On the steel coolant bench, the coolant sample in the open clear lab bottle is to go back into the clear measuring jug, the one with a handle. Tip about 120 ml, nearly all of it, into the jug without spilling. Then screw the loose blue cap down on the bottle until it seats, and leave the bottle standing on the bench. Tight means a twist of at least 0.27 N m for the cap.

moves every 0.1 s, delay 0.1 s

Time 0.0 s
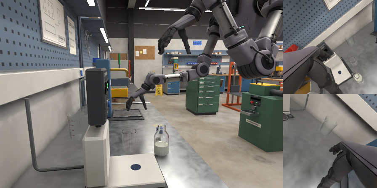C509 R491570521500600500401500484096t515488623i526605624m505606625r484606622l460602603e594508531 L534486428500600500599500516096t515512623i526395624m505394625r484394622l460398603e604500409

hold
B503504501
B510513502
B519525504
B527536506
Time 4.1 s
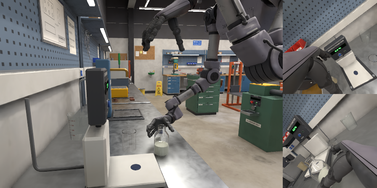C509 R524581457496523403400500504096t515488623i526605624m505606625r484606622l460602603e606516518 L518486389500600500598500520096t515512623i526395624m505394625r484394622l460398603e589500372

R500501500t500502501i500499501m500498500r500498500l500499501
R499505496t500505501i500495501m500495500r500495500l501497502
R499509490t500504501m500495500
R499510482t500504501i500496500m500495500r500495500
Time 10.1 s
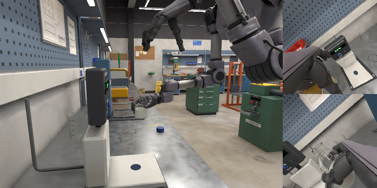C509 R497552467467524409406499534049t515511624i523574625m505577625r486581621l464583609e612516514 L519486389500600500598500520096t515512623i526395624m505394625r484394622l460398603e589500373

Rl499496501 B504477516
Rl498498500 B506468522
Rl498498500 B507459528
Rl498498500 B509451533
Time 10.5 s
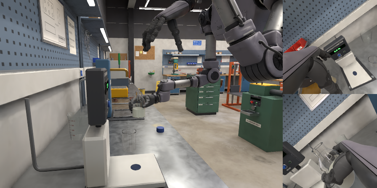C509 R493552470471524407404499529049t515511624i523574625m505577625r486581621l464583609e607516521 L518486394500600500597500525096t515512623i526395624m505394625r484394622l460398603e589500379

Rl498497500 B511444538
Rl498497500 B512439542
Rl498497500 B512436544
Rl498496501 B513433546
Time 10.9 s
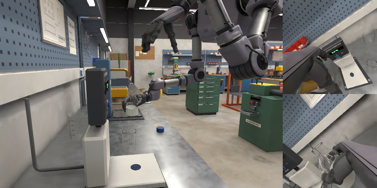C509 R482552478484524404401499517049t515511624i523574625m505577625r486581621l464583609e587516545 L517486406500600500593500537096t515512623i526395624m505394625r484394622l460398603e589500402

Rl498496501 B514430548
Rl498496501 B515430549
Rl497498500 B515430549
Rl497498500 B514433547
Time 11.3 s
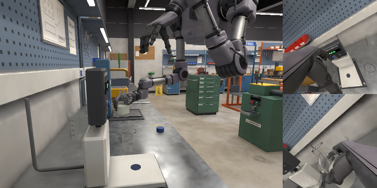C509 R468552485497524403400499503049t515511624i523574625m505577625r486581621l464583609e563516566 L513486418500600500587500550096t515512623i526395624m505394625r484394622l460398603e586500424

Rl497498500 B512436544
Ri499478494l497497500 B511442540
Rl497496500 B510449535
Rl497496500 B509455532
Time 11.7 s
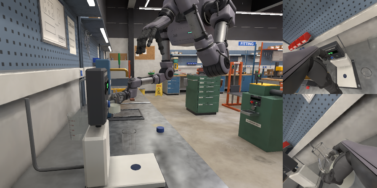C509 R458552489508524403400499492049t515511624i523574625m505577625r486581621l464583609e546516578 L510486427500600500581500559096t515512623i526395624m505394625r484394622l460398603e581500439

Rl497496501 B506464525
Rl497495501 B504472519
Rl497495501 B503481513
Rl497497500 B502490507
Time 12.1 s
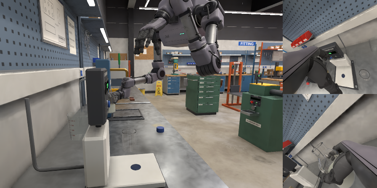C509 R451552491515524404401499485049t515511624i523574625m505576625r486581621l464582609e531516587 L507486433500600500576500564096t515512623i526395624m505394625r484394622l460398603e577500451

Rr500493499l497497500
Rl497497500
Rl497496501
Rl497496501
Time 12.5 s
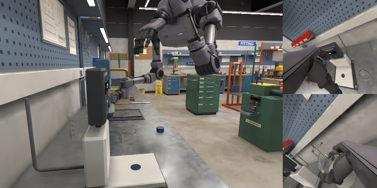C509 R450552491515524404401499484049t515511624i523574625m505576625r486581621l464583609e528516588 L507486433500600500576500565096t515512623i526395624m505394625r484394622l460398603e576500453

Rl497496501
Rl496497500
Ri499479495l496498500
Rl496497500
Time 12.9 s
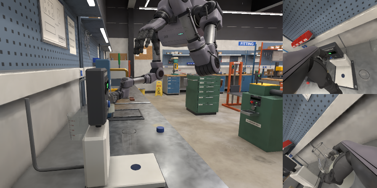C509 R450552491515524404401499484049t515511624i523574625m505576625r486581621l464583609e528516588 L507486433500600500576500565096t515512623i526395624m505394625r484394622l460398603e576500453

Rl496496500
Rl496496500
R498499501l496496500
R492497503501502500500l496495501
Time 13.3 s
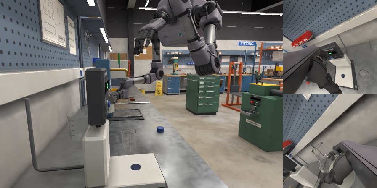C509 R450552491515524404401499484049t515511624i523574625m505576625r486581621l464583608e528516588 L507486433500600500576500565096t515512623i526395624m505394625r484394622l460398603e576500453

R484495507502504500500l496495501
R476493510503505501500l496495501
R468492512504506501500l496496500
R458491515506508502500l495497500
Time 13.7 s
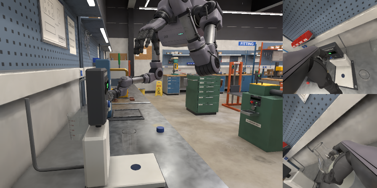C509 R440550495509527404400499491049t515511624i523574625m505576625r486581621l465582609e525516588 L507486433500600500576500565096t515512623i526395624m505394625r484394622l460398603e576500453

R452492516508508503500l495496500
R449493518510508503500i499479495l495495501
R449494516511507503500i499479495l495495501
R449497515513506504500i499479495l495495501
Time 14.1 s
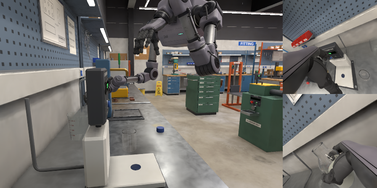C509 R419548501498539408400495500049t515511624i523574625m505576625r486581621l465582609e513516586 L507486433500600500576500565096t515512623i526395624m505394625r484394622l460398603e576500453

R451499513516504505500i499479495l495496500
R464502508519502505500i499479495l495497500
R478505503521502504500i499479495l495497500
R492508497521501504500i499479495l495495500
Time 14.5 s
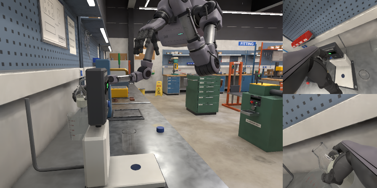C509 R404549505492557418401488502049t515511624i523574625m505576625r486581621l464582609e504514583 L506486433500600500576500565096t515512623i526395624m505394625r484394622l460398603e576500453

R499508494521501504500i499479495l495495500
R501507493521500504500i499479495l495495501
R502507493522500504500i499479495r500493500l495495501
R501505494522500505500i499479495l495495501
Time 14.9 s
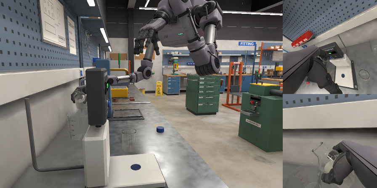C509 R403554503486580442402481497049t515511624i523574625m505576625r486581621l465582609e504513573 L507486433500600500576500565096t515512623i526395624m505394625r484394622l460398603e576500453

R501505496521500504500l494496500
R500505496521500504500r500492499l494496500
R500505496521500504500l494496500
R501504495521500504500l494496500
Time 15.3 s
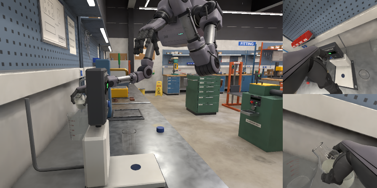C509 R403556503481592465403476491049t516511624i523574625m505576625r486581622l465582608e504512566 L507486433500600500576500565096t515512623i526395624m505394625r484394622l460398603e576500453

R501503496521500504500l494495500
R500500497518500503500t501539491l494495501
R500499499515500503500l494495501
R500499499513500503500l494495501
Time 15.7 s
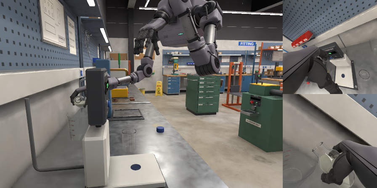C509 R403558502474596494405473484049t516511624i523574625m505576625r486580621l465581609e504509557 L507486433500600500576500565096t515512623i526395624m505394625r484394622l460398603e576500453

R500500499512500502500l494496500
R499498499510500501500l493497500
R499497499508500501500l493496500
R501499499507500501500l494495500
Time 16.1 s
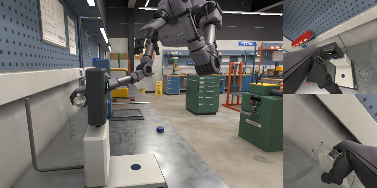C509 R403558503472596507406473480049t516511624i523574625m505576625r486580621l465582608e503508554 L507486433500600500576500565096t515512623i526395624m505394625r484394622l460398603e576500453

R501499498507500501500l494495500
R500499498507500501500t500539491i499479495m500486495l493495501
R499498499508500502500i499479495l493495501
R500498499508500502500i499479495l493495501
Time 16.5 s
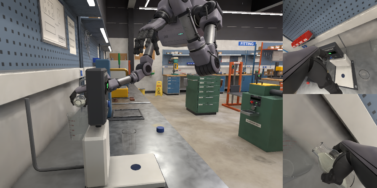C509 R403557503470594516406473478049t516511624i523574625m505576625r486580621l465581608e502507552 L507486433500600500576500565096t515512623i526395624m505394625r484394622l460398603e576500453

R500498498507500501500i499479495l493496500
R500498497507500501500i499479495l493496500
R500497497507499501500i499479495l493496500
R501498497507499501500i499479495l493495500
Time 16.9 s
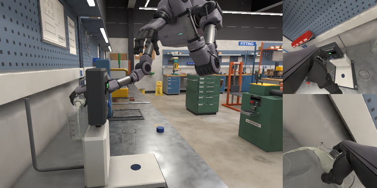C509 R403557502467590527407474474049t516511624i523574625m505576625r486580621l465581608e501505549 L507486433500600500576500565096t515512623i526395624m505394625r484394622l460398603e576500453

R501498497507500501500i499479495l493495501
R500497496507500501500i499479495l493495501
R500496496508500501500i499479495l493495501
R500497497508500502500t500539491i499479495l492496500
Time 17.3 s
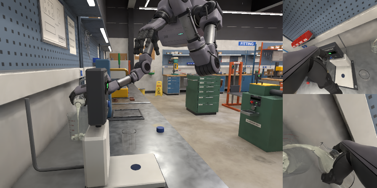C509 R403556501465587535408475472049t516511624i523574625m505576625r486580621l465581609e500504547 L507486433500600500576500565096t515512623i526395624m505394625r484394622l460398603e576500453

R500497496507500502500i499479495l492496500
R501498497507500501500i499479495l492496500
R501497496507500501500i499479495l492494500
R501497496507500501500i499479495l492494501
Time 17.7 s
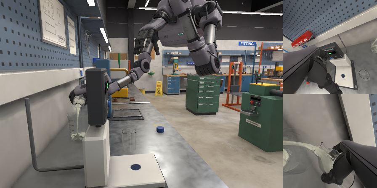C509 R404555500463581546408475469049t515511624i523574625m505576625r486580621l465582608e498501543 L507486433500600500576500565096t515512623i526395624m505394625r484394622l460398603e576500453

R500497496506500501500i499479495l492494501
Ri499479495l492495501
R500498499i499479495l492495500
Ri499479495l492495500
